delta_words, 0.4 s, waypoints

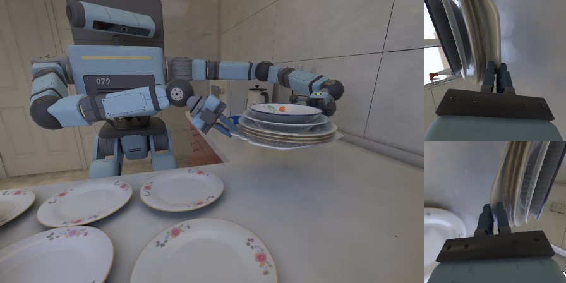R 50 149 570, 80 59 -5, 59 -81 -1, 11. L 312 153 662, -64 53 -55, 43 85 32, 9. Camera 1130, 0 31 95, 100 1 0

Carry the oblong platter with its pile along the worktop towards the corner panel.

R right 22 up 16 near 103 tipnear 3 cw 7 tipleft 1 close 11 L right 32 up 7 near 138 tipnear 1 cw 7 tipright 2 close 9
